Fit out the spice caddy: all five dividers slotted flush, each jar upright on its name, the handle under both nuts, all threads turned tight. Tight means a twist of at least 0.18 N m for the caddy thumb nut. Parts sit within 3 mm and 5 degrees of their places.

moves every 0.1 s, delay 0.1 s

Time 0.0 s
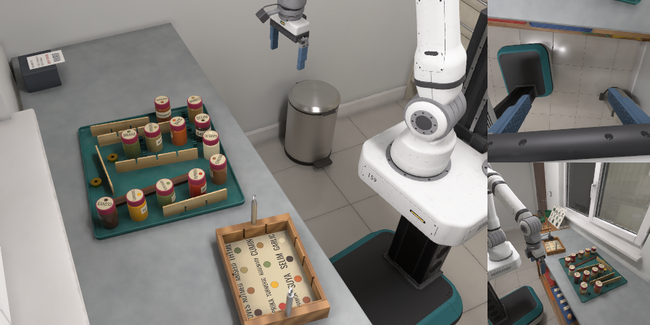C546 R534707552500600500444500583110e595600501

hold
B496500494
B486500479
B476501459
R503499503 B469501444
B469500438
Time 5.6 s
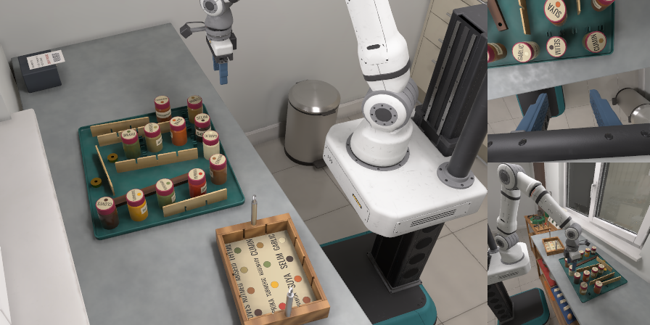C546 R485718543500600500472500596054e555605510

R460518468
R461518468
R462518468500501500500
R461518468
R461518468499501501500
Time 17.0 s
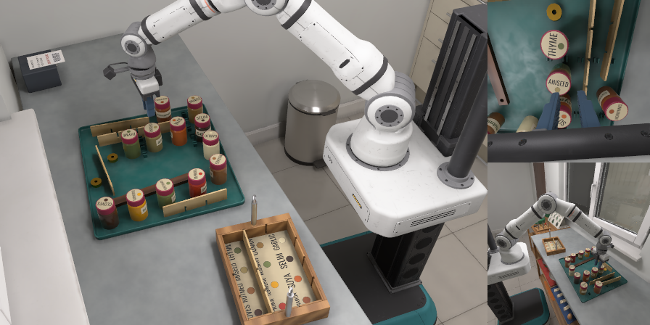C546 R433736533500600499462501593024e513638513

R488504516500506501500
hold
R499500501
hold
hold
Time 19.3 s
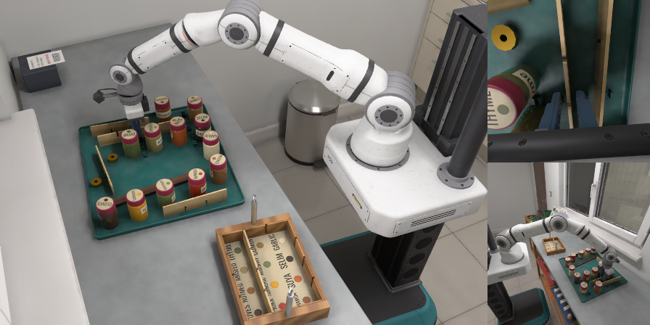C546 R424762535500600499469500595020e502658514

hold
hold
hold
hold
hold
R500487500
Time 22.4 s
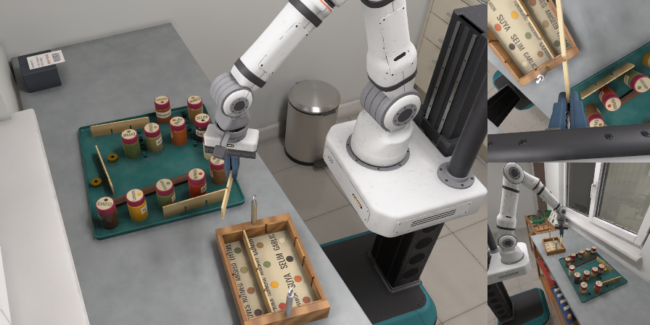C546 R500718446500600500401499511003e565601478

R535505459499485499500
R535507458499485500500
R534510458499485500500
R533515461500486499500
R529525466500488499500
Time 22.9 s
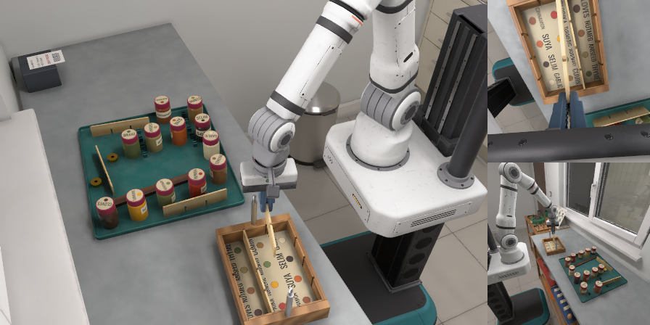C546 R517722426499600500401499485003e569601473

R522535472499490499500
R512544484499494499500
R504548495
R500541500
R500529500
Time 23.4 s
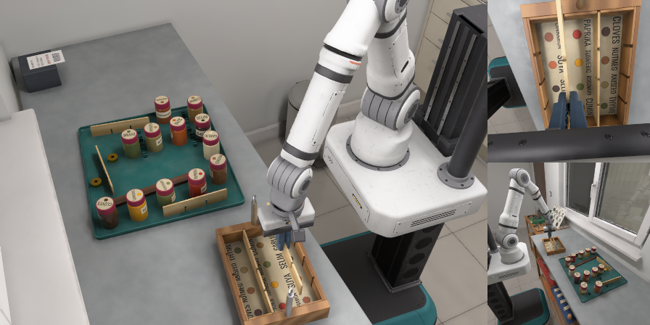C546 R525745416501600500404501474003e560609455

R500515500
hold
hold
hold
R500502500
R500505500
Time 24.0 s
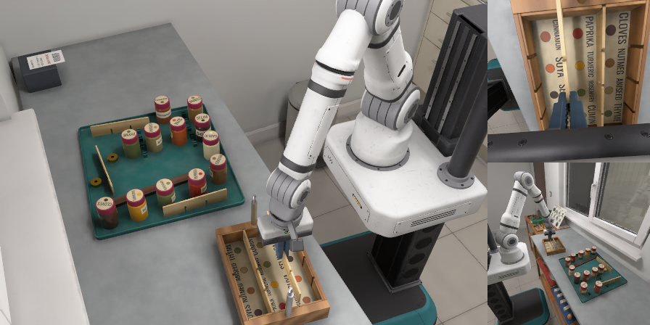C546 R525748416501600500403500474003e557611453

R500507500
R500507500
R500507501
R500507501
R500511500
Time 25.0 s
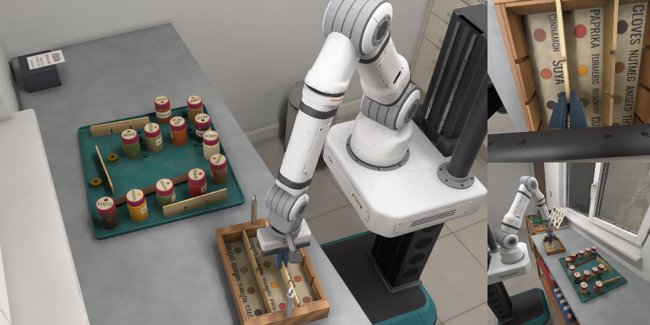C546 R525761416501600500403500474003e551618445

hold
hold
R500503500500500500513
hold
hold
hold
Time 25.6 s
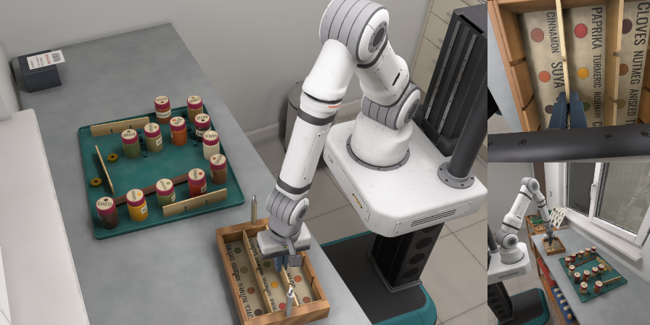C546 R525762416500600500404500474003e550619444

hold
hold
hold
hold
R500496500
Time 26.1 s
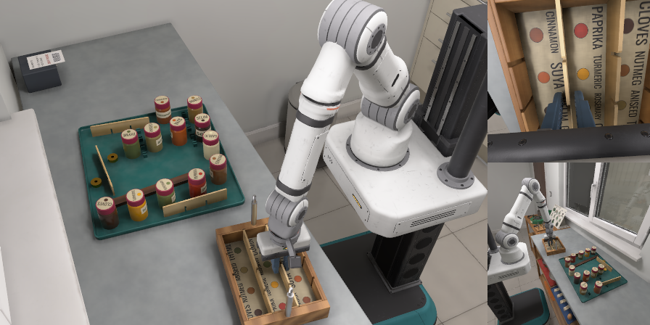C546 R525763416500600500403500474016e550619444

R499486501
R496474504500501500500
R486466512500505500500
R475464520500509500500
R467469528500512500500
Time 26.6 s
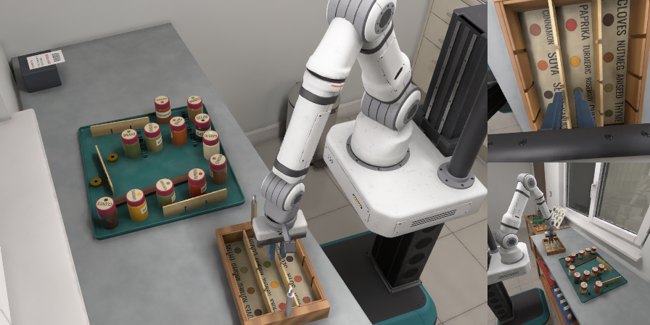C546 R519749421500600499402500481016e554611455

R464476533500513500500
R462481535501514500500
R461485537501514500500
R461488538501514500500
R462490539500515501514
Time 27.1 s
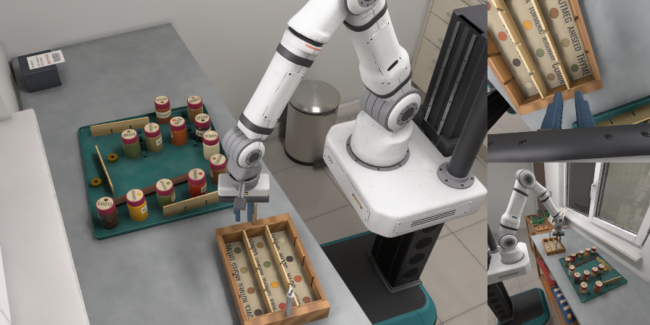C546 R501740438500600499400500503016e552608466

R462492540500515501500
R463493541501515500500
R463495542501515500500
R464496543501515501500
R465496543501515501500
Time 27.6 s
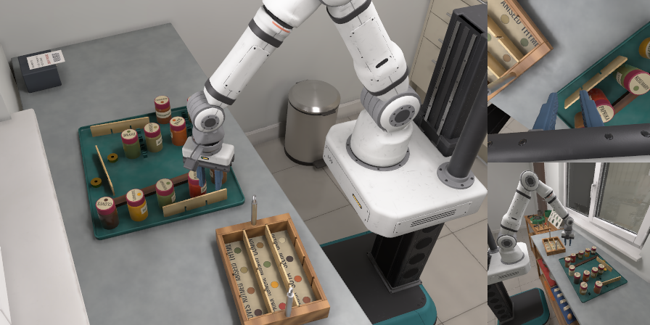C546 R479735463500600499406500534030e542610479

R465496543501515500500
R465498543500515500500
R465498544500515500500
R466499544501515500500
R467499544501515501500
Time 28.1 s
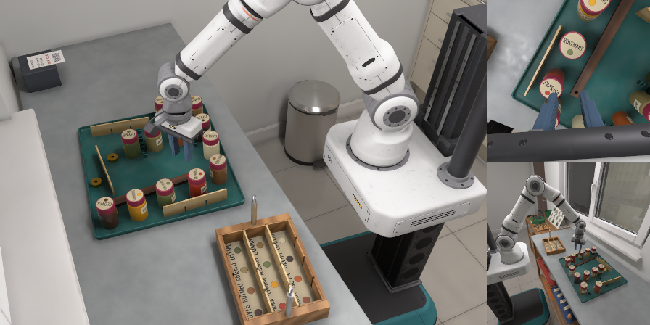C546 R460734487500600499419501559030e532616489

R467500544501515501500
R467500545500515500500
R467501545500515500500
R467501545501515501500
R467501545501515501500
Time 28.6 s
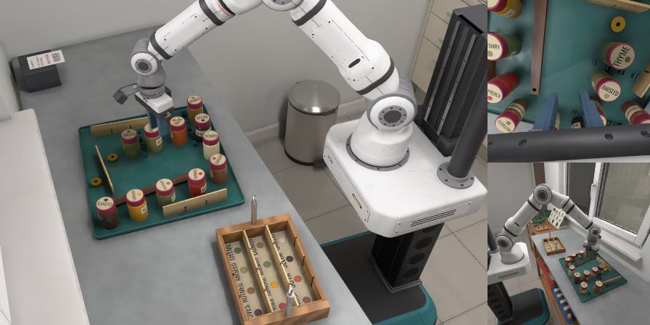C546 R442734511500600500439500579030e521626501

R467502544500515500500
R467503545500515500500
R467503545501514501500
R467504544501514501500
R468505541500514500500
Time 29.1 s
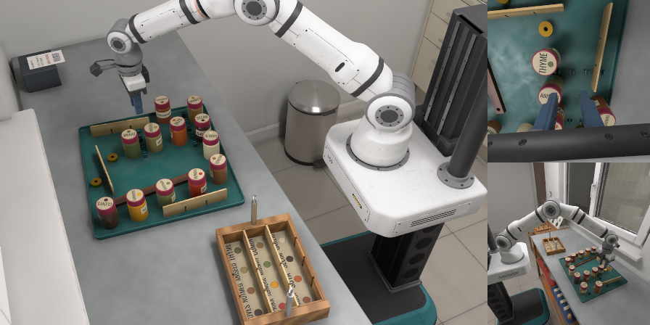C546 R426735533500600500460500592030e511640510

R474506533500512500500
R482506523500508501500
R491503511501504501500
hold
hold
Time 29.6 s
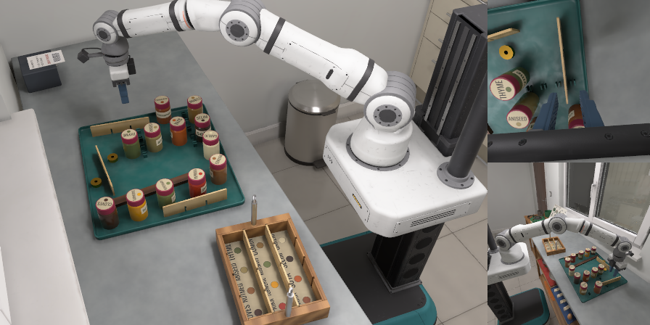C546 R416738546500600500475500597030e503659519

R500499500
hold
R500502500500500500490
R497510497
R494520494
R492533493
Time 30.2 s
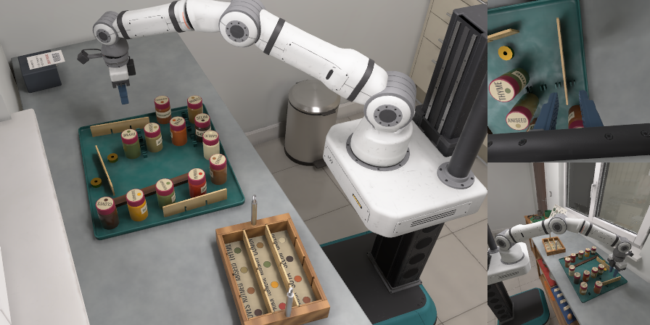C546 R415740545500600500475500597020e502662518

R493541493
R495540495
R498533498
R500524500
R501515500
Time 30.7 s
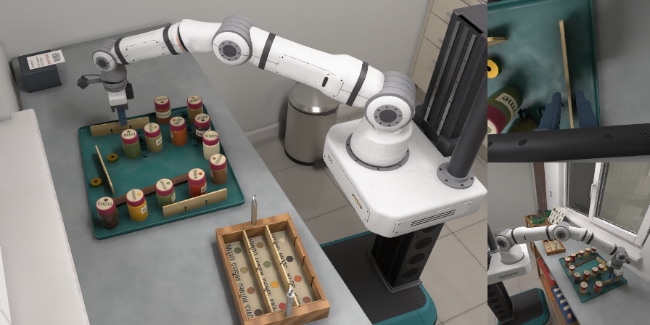C546 R413760543500600500475500597020e498673518

R501508500
R500502500
hold
R500499500500500500480
hold
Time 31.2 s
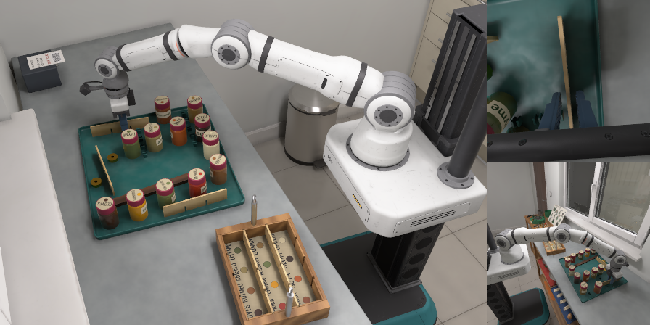C546 R413763543500600500475500597020e498674518

hold
hold
hold
hold
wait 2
R500487500
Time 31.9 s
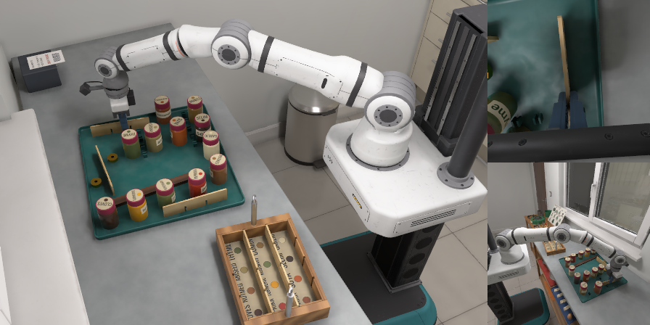C546 R413763543500600500475500597003e498674518

R500473500
R503459497
R507453491
R514457478
R523468467
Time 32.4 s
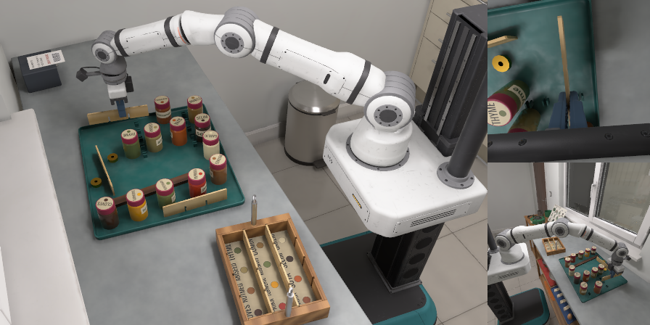C546 R415745540499600500475500597003e502658515

R527479459
R528485456499499500500
R529490455
R529493454
R529495453
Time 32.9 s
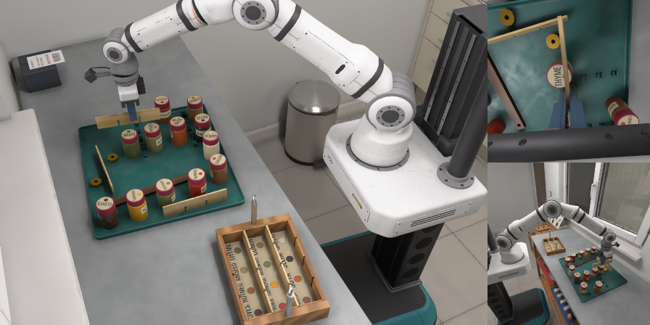C546 R429736517499600500474500597003e513635502

R529497453
R529499454
R528500454
R528500453
R529501453
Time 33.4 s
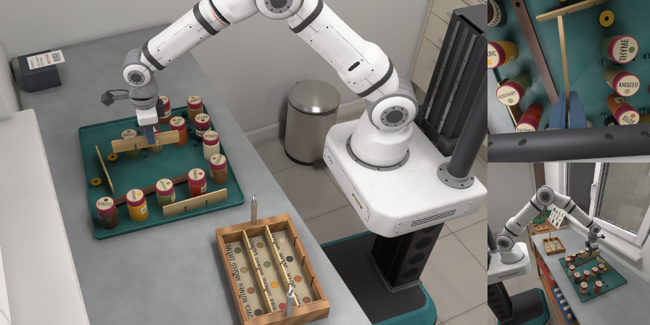C546 R444735492499600500474500597003e523624490

R529502454
R529503455
R530503455
R531504455
R531504455
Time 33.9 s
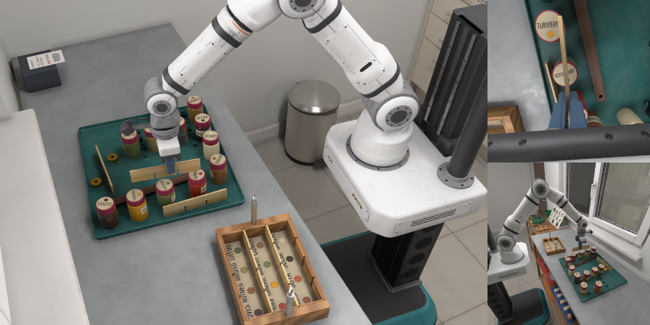C546 R460736467499600500475500597003e532618478

R531505456
R532505457
R533505457
R534505458
R536506459
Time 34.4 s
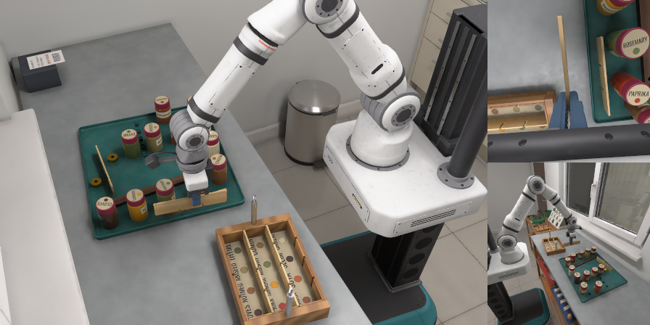C546 R478739443499600500475500597003e539615467

R536507460499499500500
R537507461
R538507462
R540507463
R541508465
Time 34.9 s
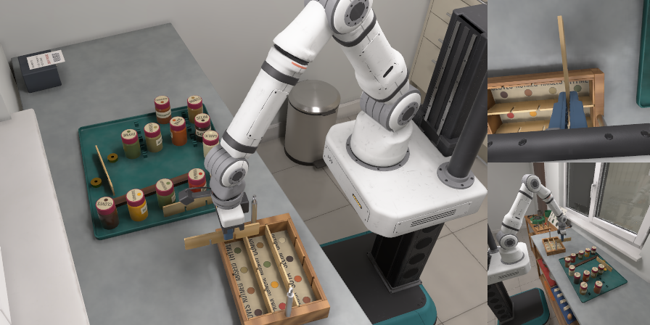C546 R498743421499600500474500597003e548614456

R542508467
R542508468
R541507471
R534506478
R524505485
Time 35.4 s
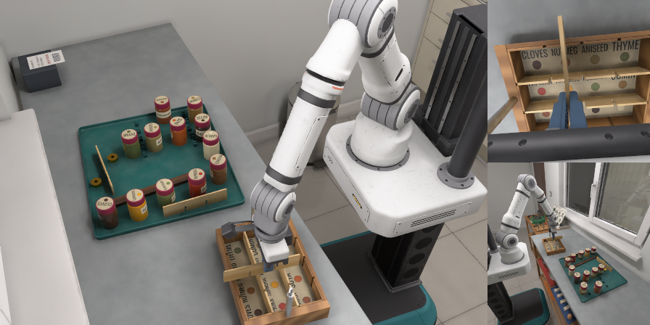C546 R520748404499600500474500597003e557614446

R512503492
hold
hold
hold
R500503500
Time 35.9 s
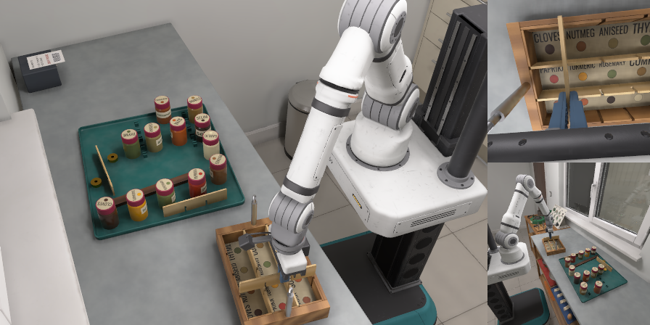C546 R524749401500600499474501597003e558615445

R500506500
R500508500
R500508500
R500509500
R500510500
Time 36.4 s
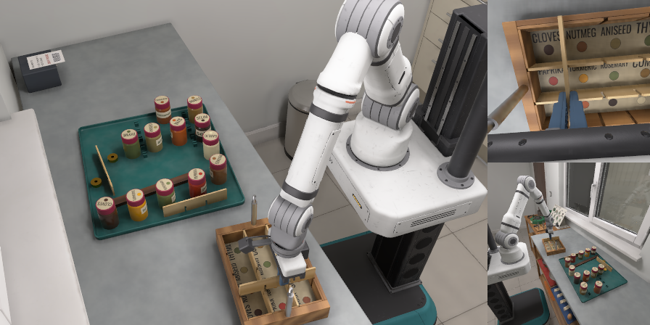C546 R524752401500600499474500597003e556617443

R500512500
R500513500
R500513500
R500513500
R500512501
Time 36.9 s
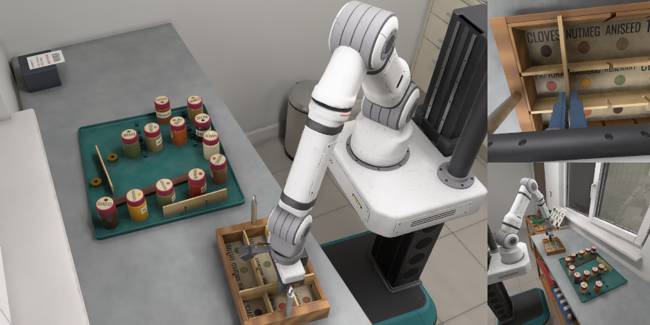C546 R524759401500600499474500597003e553621439

R500511500
R500506500
hold
hold
R500502500500500500513
hold
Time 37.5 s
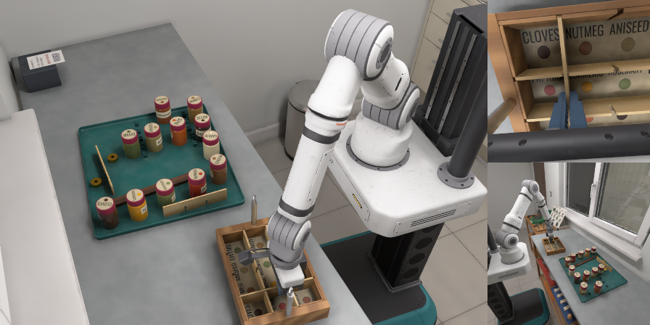C546 R524762401500600499474501596003e552622437

hold
hold
hold
R501500501
R500493500
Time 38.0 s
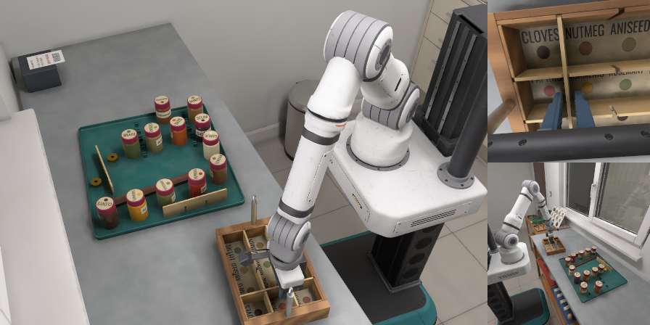C546 R524763401500600499474501596016e552623437

R500480500
R495472508
R485470522500499500500
R476475535
R472481541500498500500
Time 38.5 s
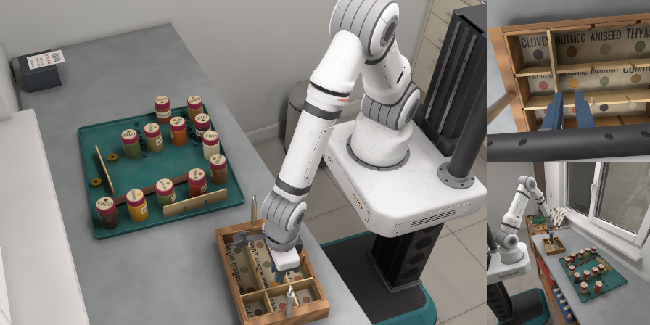C546 R519750409500600499473501596016e554614449

R471486543501498500514
R470489544501498500500
R470490545
R470490545500498500500
R470491545501498500500
